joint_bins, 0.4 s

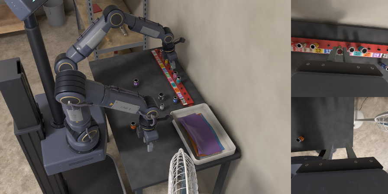R joints -20 -2 -35 124 -25 55 0, 309 -323 169, 0 0 -100, -1 -100 0, 40. L joints -5 54 -11 66 -14 48 5, 656 228 81, 22 0 -97, 0 -100 0, 20. Torso joints 504. Base. Camera 44 -1061 1225, 23 67 -70, 94 -33 0

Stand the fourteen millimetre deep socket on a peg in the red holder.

128 128 128 128 128 128 128 94 129 131 128 128 128 125 128 28 128 128 128 128
